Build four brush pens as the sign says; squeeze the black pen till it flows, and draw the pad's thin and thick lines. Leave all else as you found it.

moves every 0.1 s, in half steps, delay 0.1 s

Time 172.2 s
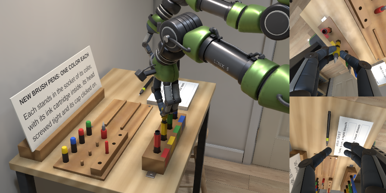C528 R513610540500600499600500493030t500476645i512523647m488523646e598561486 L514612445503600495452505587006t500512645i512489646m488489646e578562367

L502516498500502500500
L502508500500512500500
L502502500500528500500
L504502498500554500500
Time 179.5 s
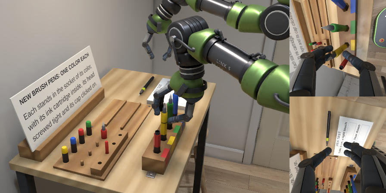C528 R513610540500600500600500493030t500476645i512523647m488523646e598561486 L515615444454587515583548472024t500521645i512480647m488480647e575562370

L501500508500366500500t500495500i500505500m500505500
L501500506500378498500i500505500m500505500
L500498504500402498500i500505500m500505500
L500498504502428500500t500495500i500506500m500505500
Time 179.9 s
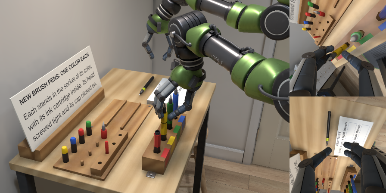C528 R512610540500600499600500493030t500476645i512523647m488523646e598561486 L515615445458587477577549541016t500517645i512484647m488484647e570562378

L500498500502466500500i500506500m500505500
L502500496500502500500t500499499i500501499m500501499
L505500492500542500500t500496498i500504498m500504498
L507500491500576500500t500491496i500507497m500507497
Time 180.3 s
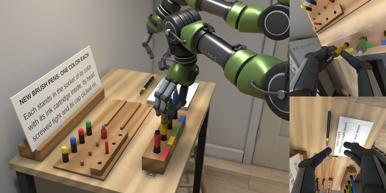C528 R513610540500600499600500493030t500476645i512523647m488523646e598561486 L515615445462588470569548554012t500516646i512486647m488486647e570562378

L505500488502604500500t500489496i500508497m500508497
L503500486500624500500
L501500486500634500500t500494498i500506498m500505498
L499500486500640500500t500495498
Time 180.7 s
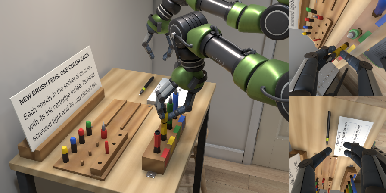C528 R513610540500600499600500493030t500476645i512523647m488523646e598561486 L515615444452588495587548510009t500513644i512487647m488487646e573562373

L497500488500640500500t500494498i500507497m500506498
L495500490500638500500t500494498i500506497
L495500491500636500500i500507497
L493500493500636500500t500492497m500507498
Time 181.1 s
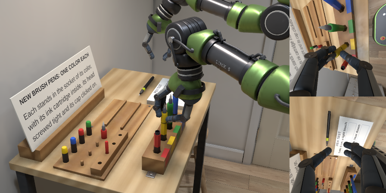C528 R513610540500600499600500493030t500476645i512523647m488523646e598561486 L515615443469588537557548434009t500514645i512487646m488487646e577562368

L492500495500636502500i500508497
L490498499502638502500t500491497
L492498501500640500500m500507497
L492498503500642500500
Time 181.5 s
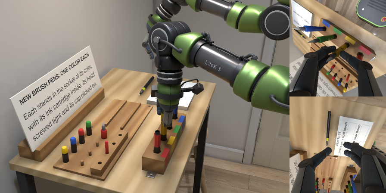C528 R512610540500600500600500493030t500476645i512523647m488523646e598561486 L514615443508587548487549414009t500513645i512488646m488487646e574562373

L493500505500642500500
L495500506502642500500
L497500508502642502500
L499498510502642502500
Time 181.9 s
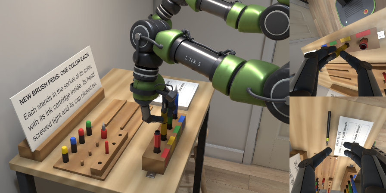C528 R512610540500600500600500493030t500476645i512523647m488523646e598561486 L513615443543587524425549456008t500513645i512488646m488487646e565561380

L501498510500636502500
L503498508500624500500t500493498i500507498m500506498
L503498506500602500500t500496499i500504499m500503499
L504500502502576500500t500499500i500501500m500501500
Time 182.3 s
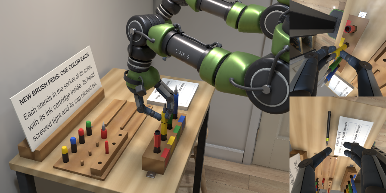C528 R512610540500600500600500493030t500476645i512523647m488523646e598561486 L513615444547587489415549518009t500513645i512488646m488487646e562561385

L504500500502542500500t500501500i500499500m500499500
L502498496500504500500t500503500i500498500m500498500
L501498494500466498500t500504499i500497499m500496499
L499498490500430498500t500505500i500495499m500495500
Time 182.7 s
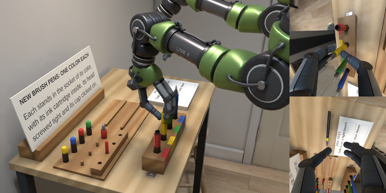C528 R513610540500600499600500493030t500476645i512523647m488523646e598561486 L513615445542587476424549543013t500516645i512485647m488485647e561560386

L499498488500402500500t500505500i500494499m500495500
L499498486500380500500t500503501i500496500
L503498486500366500500
L505500486500360500500
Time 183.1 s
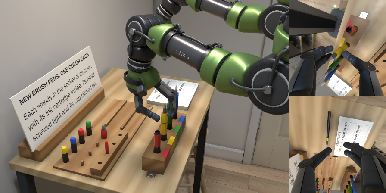C528 R512610540500600499600500493030t500476645i512523647m488523646e598561486 L513615444549587506413549490023t500521645i512480646m488480646e564561381

L507500489498360500500
L509500491498360500500
L511498493498358500500
L512498495498358500500
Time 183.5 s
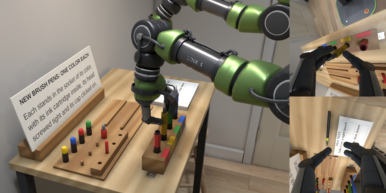C528 R513610540500600499600500493030t500476645i512523647m488523646e598561486 L514615443527587541453549427024t500521646i512480646m488480646e572562374

L512500497500360500500
L510500499500362500500
L510500501500364500500
L510498503500366500500
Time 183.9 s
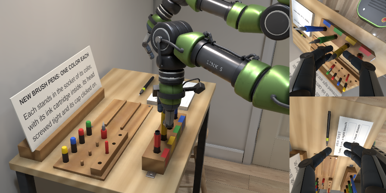C528 R513610540500600499600500493030t500476645i512523647m488523646e598561486 L515615443491587548517549414024t500521646i512480646m488480646e577562369

L510500505500364500500
L507500507500362500500
L505500507500360498500
L503498508500358498500
